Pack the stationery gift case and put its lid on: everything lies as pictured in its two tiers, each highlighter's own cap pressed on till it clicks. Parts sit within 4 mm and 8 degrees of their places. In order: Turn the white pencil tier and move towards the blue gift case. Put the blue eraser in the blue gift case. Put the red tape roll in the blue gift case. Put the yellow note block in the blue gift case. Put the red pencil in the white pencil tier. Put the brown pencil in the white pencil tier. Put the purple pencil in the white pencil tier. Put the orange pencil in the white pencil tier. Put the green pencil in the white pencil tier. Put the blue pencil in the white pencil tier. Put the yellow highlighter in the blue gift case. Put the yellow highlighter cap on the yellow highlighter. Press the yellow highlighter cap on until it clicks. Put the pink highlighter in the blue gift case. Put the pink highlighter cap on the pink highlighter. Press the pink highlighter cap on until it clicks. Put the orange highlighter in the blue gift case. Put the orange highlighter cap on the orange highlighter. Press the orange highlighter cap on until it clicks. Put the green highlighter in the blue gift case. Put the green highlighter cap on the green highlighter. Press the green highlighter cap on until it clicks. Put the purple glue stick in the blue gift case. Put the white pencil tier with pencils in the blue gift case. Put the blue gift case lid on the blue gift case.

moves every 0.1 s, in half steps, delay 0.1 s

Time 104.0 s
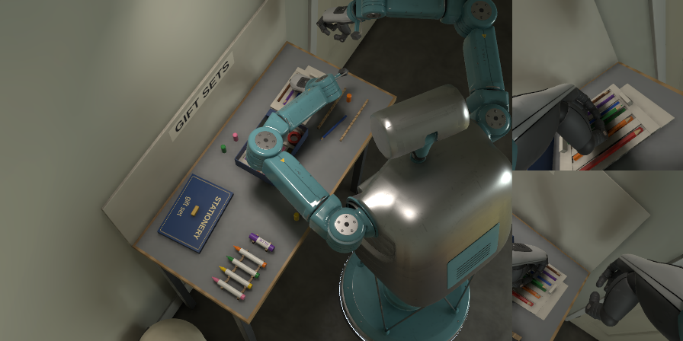C565 R520913543495600493418500557005t518532606i518561608m507543574e615874528 L499949516512598518582501443000t518463606i519447608m507455564e469888437

L500510500
L500506500
hold
hold
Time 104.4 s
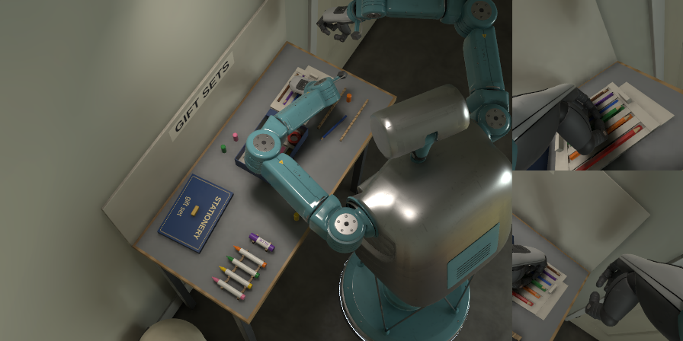C565 R520913543496600493418500557005t518532606i518561608m507543574e615874528 L499950516512598518582500443000t518463606i519447608m507455564e469889437

Lt500498499i500503498
Lt500499500i500501500
Lt500501500i500499500
Lt500502500i500498500
Lt500502500i500498500
